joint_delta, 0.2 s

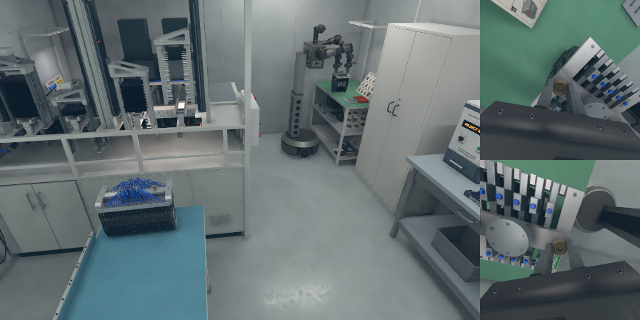R joints 100 -13 -106 94 -71 8 77, 416 77 265, 0 0 -100, -87 -50 0, 27. L joints 106 2 -128 81 -55 22 -73, 578 78 265, 0 0 -100, -89 -45 0, 25. Torso joints 943. Base. Camera -1267 -3737 1252, 8 86 -51, 99 -10 -1

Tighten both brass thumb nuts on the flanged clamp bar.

R504504496508506501793473 L506494488499511512216475 T499 B500500500
